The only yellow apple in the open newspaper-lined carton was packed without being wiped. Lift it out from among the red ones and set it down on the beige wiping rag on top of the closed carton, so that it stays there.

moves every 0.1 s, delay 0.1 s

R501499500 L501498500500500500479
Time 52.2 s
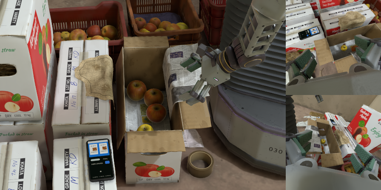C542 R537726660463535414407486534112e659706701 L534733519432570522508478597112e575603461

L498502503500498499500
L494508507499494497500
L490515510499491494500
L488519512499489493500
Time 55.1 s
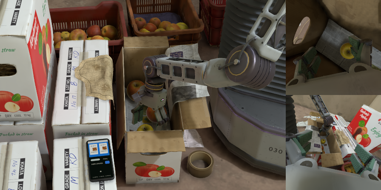C542 R538726660463535414407486534112e659706701 L509807547490595471421510561091e576702500

L500497499
hold
hold
hold
L499507507
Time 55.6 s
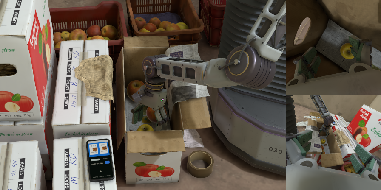C542 R538726660463535414407486534112e659706701 L509807547489595471421510561091e576702500

L497515515
L497522522
L497526524
L497529523
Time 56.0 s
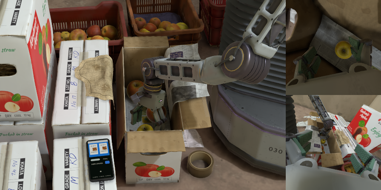C542 R537726660463535414407486534112e659706701 L508815554490595471421510561091e574705508

L497530519500501500500
L498528511
L499526504
L499519500
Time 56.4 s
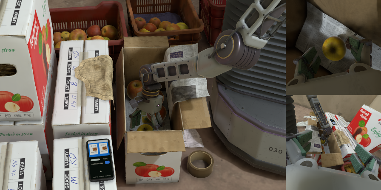C542 R538726660463535414407486534112e659706701 L506829560490595471422511561091e571708527

L499511498
L500504498
hold
hold
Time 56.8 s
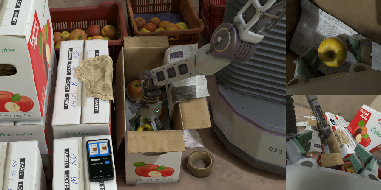C542 R538726660463535414407486534112e659706701 L506834560490595471422510562091e570707535

R500498500 L500498499500500500471
hold
hold
hold
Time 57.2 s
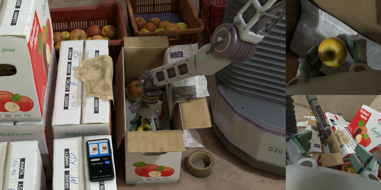C542 R537726660463535414407486534112e659706701 L506834560490595471422510562070e570707535

L501499500
hold
L501499500500500500494
hold
hold
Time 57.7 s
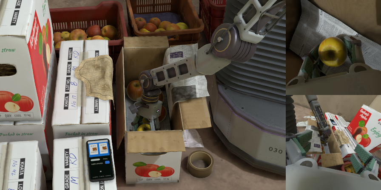C542 R537726660463535414407486534112e659706701 L506834560490595471422510562066e570707535

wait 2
L501488501500501500500
L502477503500502501500
L501468504500504501500
L501463505499505501500
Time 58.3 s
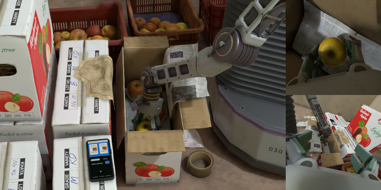C542 R537726660463535414407486534112e659706701 L507829560489595471423510563066e572708528

L500460506499505501500
L499455508499507501500
L497449509500509501500
L498446510499510501500
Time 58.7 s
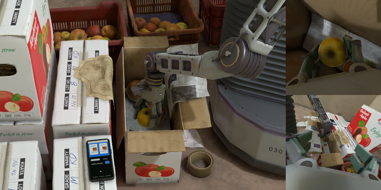C542 R537726660463535414407486534112e659706701 L507812563484595472429509569066e573706514

L500446511499511502500
L501446514499513502500
L499447515499514502500
L491451516499513502500
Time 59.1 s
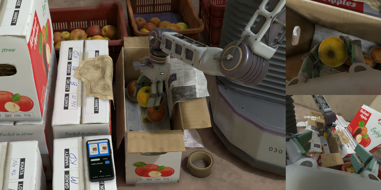C542 R537726660463535414407486534112e659706701 L507789568477594474441508581066e571701503

L483456516499513503500
L473464516499513503500
L465470515499513502500
L457475515499512502500
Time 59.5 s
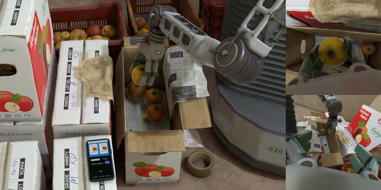C542 R537726660463535414407486534112e659706701 L500771575468592478458507591066e566696501

L454480514499511503500
L452485513500510503500
L452488511500509502500
L455491510500508502500
